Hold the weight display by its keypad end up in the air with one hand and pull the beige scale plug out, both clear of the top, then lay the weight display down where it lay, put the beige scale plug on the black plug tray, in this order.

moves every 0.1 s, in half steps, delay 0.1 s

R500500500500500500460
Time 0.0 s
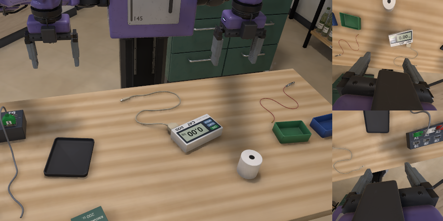C540 R435616433500600500402500478094e382594488 L552604430500600500402500479094e557552514

R506500501498500499460 L498508499500506500500
R513500500498498499470 L496520498500516500500
R522500500496496498500 L494534499500528500500
R527500500495496497500 L494546499500536500500
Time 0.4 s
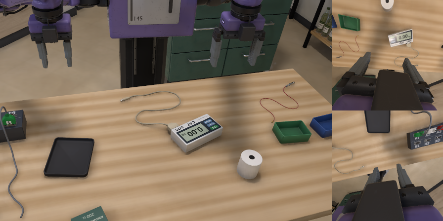C540 R436616433500600499403500478050e382594488 L551606430500600500401500484094e557553514

R529500501495496497500 L493552496500540500500
R530500502495496497500 L490554497500542500500
R531500500495494497500 L490554497500544500500
R534500499493494496500 L490556497500544500500
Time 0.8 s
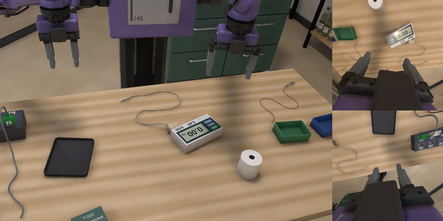C540 R442616433502600496403501475050e383595487 L550615429500600500400500508094e558554513

R536500500493494496500 L491556495500544500500
R536500500493496496500 L490556497500544500500
R536500500493496496500 L491556495500544500500
R536500500493494496500 L490556497499544502500
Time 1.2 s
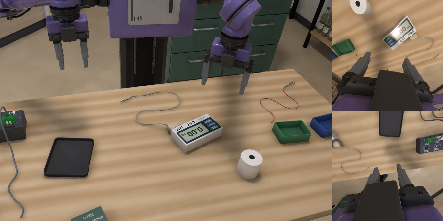C540 R447616433504600493404502472050e385596485 L548623429500600500405500531094e559556511

R536500500493494496500 L490556497499544502500
R533500501493494496500 L490554497497544501500
R533500501493496496500 L490556497500544500500
R530498502495496497500 L490554497500542500500
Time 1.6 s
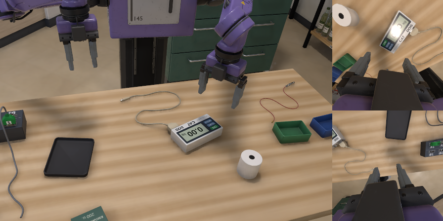C540 R454616433506599488405502469050e387597483 L546634428500600500419500559094e561559509

R527498500495496497500 L493550496500538500500
R525500499495496497500 L493544496498534499500
R525500499495496497500 L494536499500528500500
R522500500 L494528499500524500500
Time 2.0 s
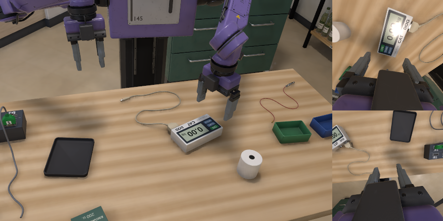C540 R459616432508598485406503466050e389597481 L545643427500600500435500576094e562562506

R517500502496498498500e512512490 L498518499500516500500
R509500500e505510496 L498510499
hold
hold
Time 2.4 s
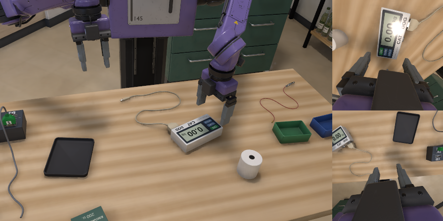C540 R461616432509598483406503465050e391599480 L545646427500600500442500581094e563564505

hold
L500504500
L500526500
L500552500
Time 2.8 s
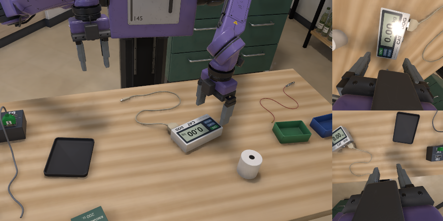C540 R461616433509598483406503465050e391599480 L544647427500600500442500581094e563564505

L500570500
L500568500
L502552501
L502534501
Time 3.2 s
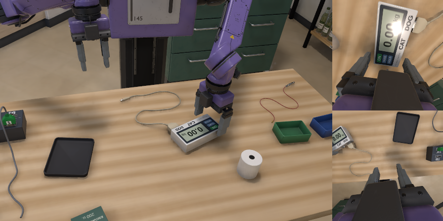C540 R461616432509598483406503465050e391599480 L544658427500600500442500581094e563568502

L500518500
hold
hold
L500498500500500500460
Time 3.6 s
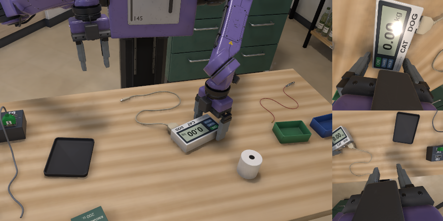C540 R461616433509598483406503465050e391599480 L544661427500600500442500581094e562570501

L500498500500500500460
L500498500500500500460
L500498500498500499490
L500498500500500500490
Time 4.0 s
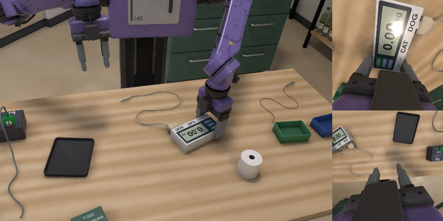C540 R461616432509598483406503465050e391599480 L544661427500600500442500581075e562570501

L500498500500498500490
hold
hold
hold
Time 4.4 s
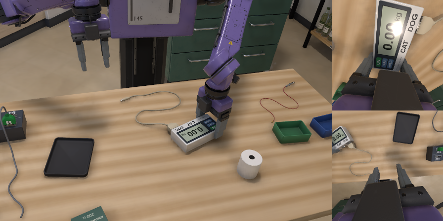C540 R461616432509598483406503465050e391599480 L544661427500600500441500581075e562570501

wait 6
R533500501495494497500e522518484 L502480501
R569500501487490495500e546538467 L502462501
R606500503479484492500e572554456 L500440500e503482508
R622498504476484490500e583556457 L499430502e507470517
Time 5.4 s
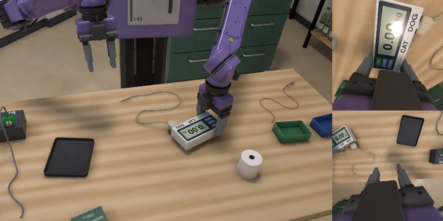C540 R466616432511598481407503462050e394601477 L544659427501600500441500581075e562569502

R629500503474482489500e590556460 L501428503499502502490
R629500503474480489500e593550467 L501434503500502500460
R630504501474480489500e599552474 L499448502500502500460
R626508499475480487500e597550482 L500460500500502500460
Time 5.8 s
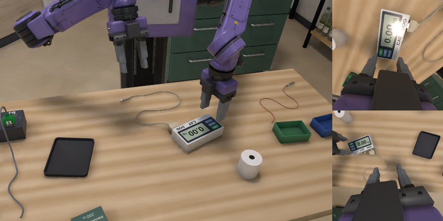C540 R490616433520592467413502451050e409611470 L545645428500600500442500581042e564564505

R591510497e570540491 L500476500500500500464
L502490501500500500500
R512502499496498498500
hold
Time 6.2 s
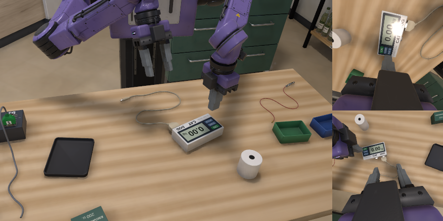C540 R505617432527588461417501445050e422617468 L545641428500600499442500581000e563562506

hold
hold
L502502501500500500540
L502508501500500500540
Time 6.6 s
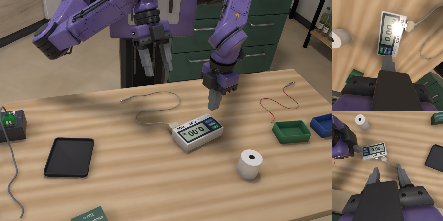C540 R505617433527588460417501444050e422618468 L545641428500600499442500581000e564562506

L502514501500500500540
L502518501500500500540
L502520501500500500540
L502518501502500501514
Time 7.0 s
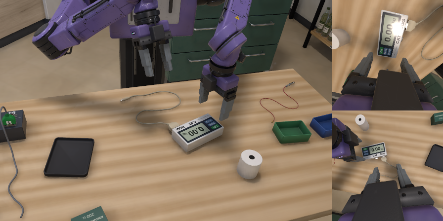C540 R505617433527588460417501444050e422618468 L545644428500600499442500582092e564563506

L502514501
hold
hold
hold
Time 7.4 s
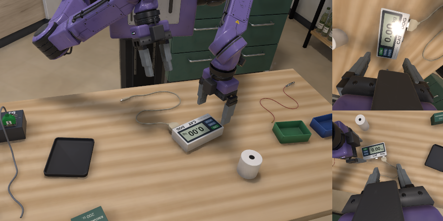C540 R505618433527588460417501444050e422618468 L545646428500600500442500582094e564564505

L500520500
L502542501498498499500
L502562501
L502562501
L500556500
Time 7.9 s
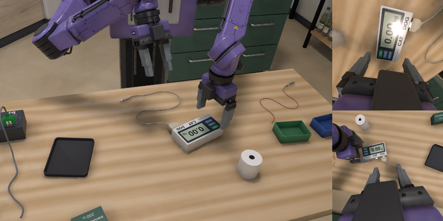C540 R505617433527588460417501444050e422618468 L545650428500600500442500581094e564566504

L499546502
L500532500
L500520500
L500510500
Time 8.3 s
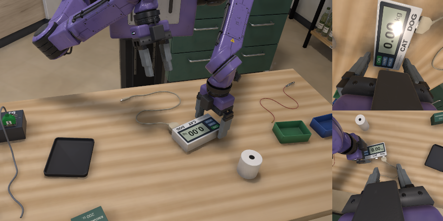C540 R505617433527588460417501444050e422618468 L545660428500600500441500581094e563569502

hold
hold
L500500500500500500460
L500500500500500500460
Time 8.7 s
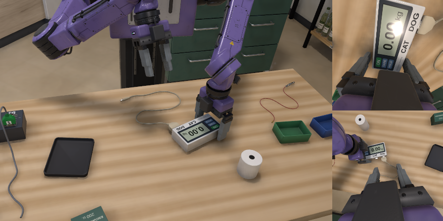C540 R505617433527588460417501444050e422618468 L545662428500600500441500581094e563570501

L500500500500500500460
L500500500500500500490
L500500500501500498490
L500500500500500500490
hold
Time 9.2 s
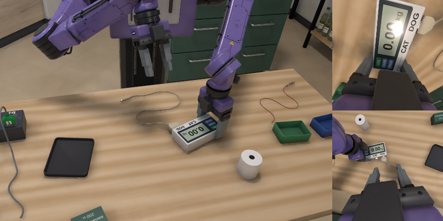C540 R505617433527588460417501444050e422618468 L545662428500600500441500581075e563570501

hold
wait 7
R520496501496498498500 L500484500
R539496502493494496500 L500464500
R549512496491494495500 L498442499
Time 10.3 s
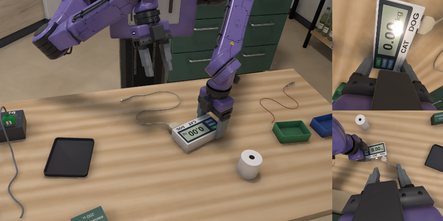C540 R505617433528587460417501444050e422618468 L545662428500600500441500581075e563570501

R542532488493494496500 L498428499500500500500
R529548483 L497426501
R519552480 L496430498
R513546484 L495444497
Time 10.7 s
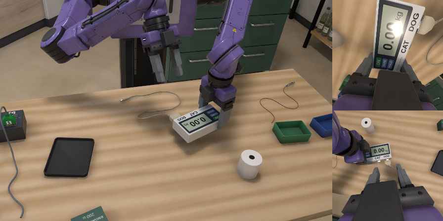C540 R513621431531585457419500442050e427622468 L545651428501600500442501581075e563565504

R512538486 L495456497
R510530489 L496474500499500502500
R506524492 L497488501
hold
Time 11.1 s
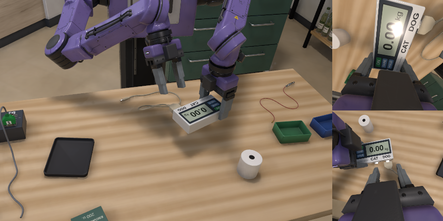C540 R515629428531585457419500441050e429627469 L544642427501600500442501581075e562563506

R501506498 L500498500
hold
hold
hold
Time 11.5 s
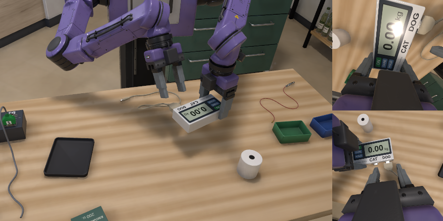C540 R515631427531585457419500441050e429629470 L544642427500600500442500581075e563563506

hold
R503516495498502499500
R507534490e512534513
R510546485e514542516
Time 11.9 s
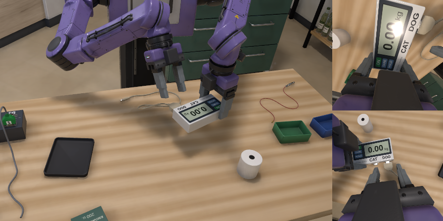C540 R515631427531585457419500442050e430629470 L544642427500600500442500581075e563563506

R510544485
R508532488
R505522494
R504510497
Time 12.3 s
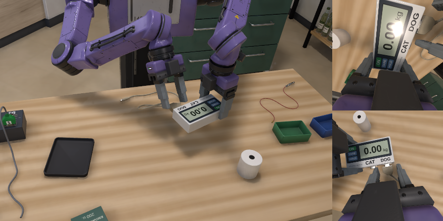C540 R517638425531585457419500442050e432635472 L544642427500600500442500581075e563563506

hold
hold
R500500500500500500460
R500498500500500500460
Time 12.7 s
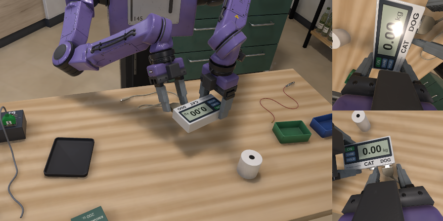C540 R518640424531585456418500442050e432636473 L544642427500600500442500581075e563563506

R499498502500500500460
R499498502500500500490
R499500502500500500490
R500500500500500500490
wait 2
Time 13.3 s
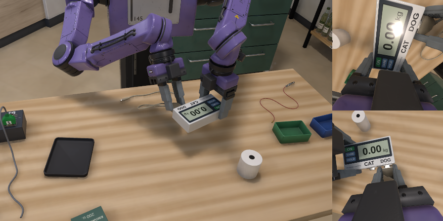C540 R518640424531585457418500442030e432636473 L544642427500600500442500581075e563563506

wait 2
R495498506
R492498512
R488500519
R485500521
R482500527e486510506
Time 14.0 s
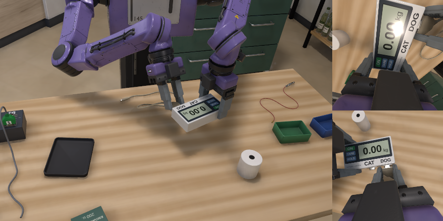C540 R517640425531584456418500442030e431636473 L544642428500600500443500582075e563563506

R478500529
R478498529
R484500523
R490500515
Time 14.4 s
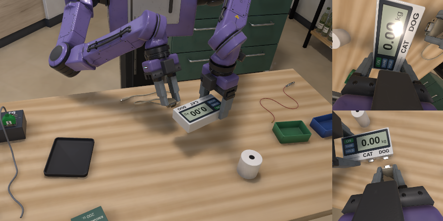C540 R514640429531584456418500442030e428638474 L544642427500600500441500581075e563563506

R495500509
hold
hold
hold
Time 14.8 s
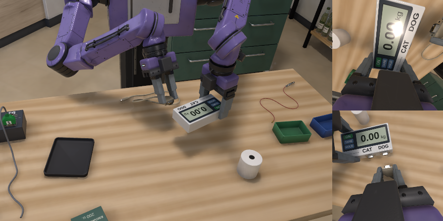C540 R512640431531585457418500442030e427638474 L544642427500600500442500581075e563563506

R478502486500502500500 L500524500
R453506469500504500500 L500550500499498502500
R423512452500506500500 L501574503
R408514442500508500500 L500574500
R398516437500510500500 L500568500
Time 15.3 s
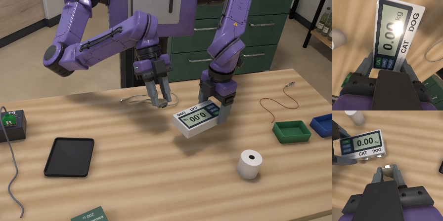C540 R506641427530585456417500444030e422639475 L544649427500600500441500581075e563565504

R394516435500512500500 L500554500
R392516434500512500500 L499538502
R390516433500510500500 L499524502
R389516432499510502500e441490519 L499512502
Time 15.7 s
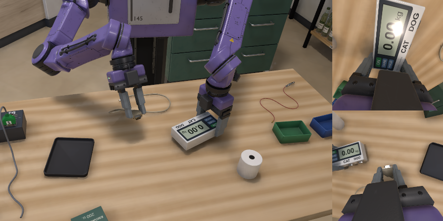C540 R490644417528585455415501448030e412641479 L545659427500600500441500581075e563569502

R389514432499510502500e438478516 L500504500
R390514433499512502500e437468513
R394514435500510500500e446470513
R401514438500510500500e456472511
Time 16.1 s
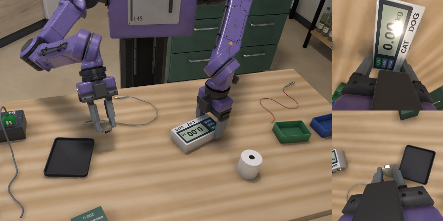C540 R468647404524585453411500454030e401638482 L544662428500600500441500581075e562570501

R411512446500508500500e468480511
R430510457500508500500e477482506
R447506468e482484504
R467504481e487488503
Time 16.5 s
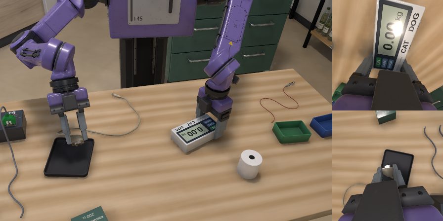C540 R452649394522585452409500459030e395634484 L544662427500600500441500581075e562570501

hold
hold
hold
hold
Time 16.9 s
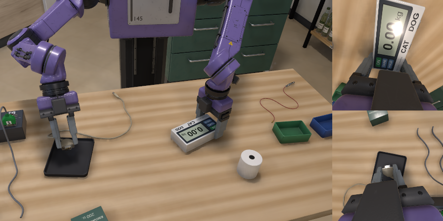C540 R448650392522585452408500460030e393632484 L544662427500600500441500581075e562570501

hold
L500500500500500500519
hold
hold
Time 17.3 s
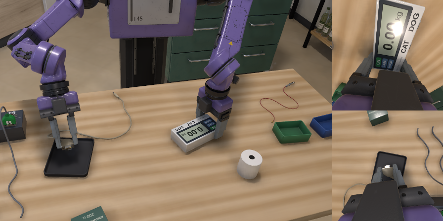C540 R448650392521585452408500460030e393633484 L544662427500600500441500581075e562570501

hold
R503508499 L500490500
R503522499497502501500e494498504 L499470502
R503536499e487496507 L499446502
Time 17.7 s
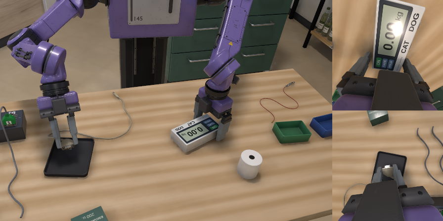C540 R448650392521585452408500460030e394633484 L544662427500600500441500581094e562570501

R502542501e485492508 L500428504
R502538501e490496506 L501418512
R500534500 L502416519
R500526500 L503424526
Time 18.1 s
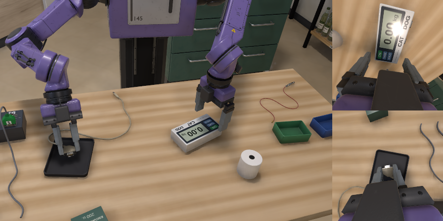C540 R449657391521584450408499461030e392632486 L544651428500600499441500581094e563565504

R500520500 L502438528
R500510500 L502458523e512476524
hold
L502492505
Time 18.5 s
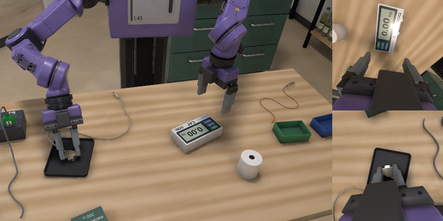C540 R449661391521584450408499461030e391633486 L545640432500600499441501581094e564557510

hold
hold
L500500500
R500500500500500500520
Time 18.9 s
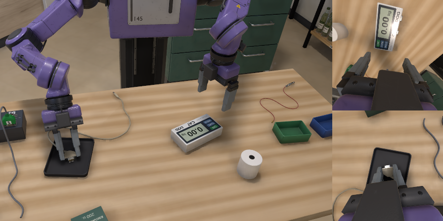C540 R449661391521584450408499461030e391633486 L545638433500600500441500581094e565557511

hold
R500500500
hold
R501488503
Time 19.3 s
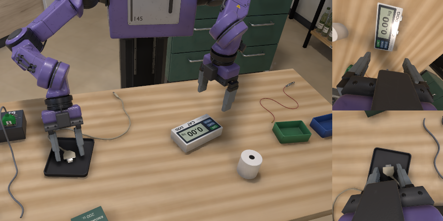C540 R449661391521584451408499461050e391633486 L545638433500600500441500581094e565557511

R499470506
R496448512
R494428517
R490416524
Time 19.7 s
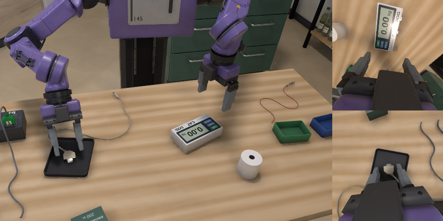C540 R448655392521584450408499461050e391632486 L545638433500600500441500581094e565557511

R488410528e475452501
R490418529e474450503
R490430524
R493450519
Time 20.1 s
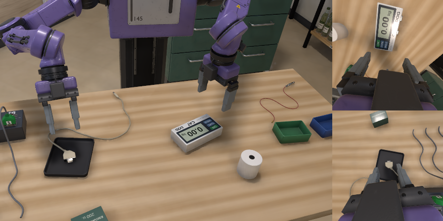C540 R446641397521584450408499461050e387624486 L545638433500600500441500581094e565557511

L500500500
hold
hold
hold
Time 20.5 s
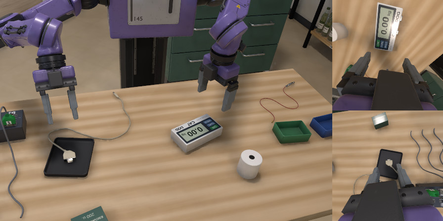C540 R446636399521584450408499461050e385621486 L545638433500600500441500581094e565557511

R500500500
hold
hold
hold
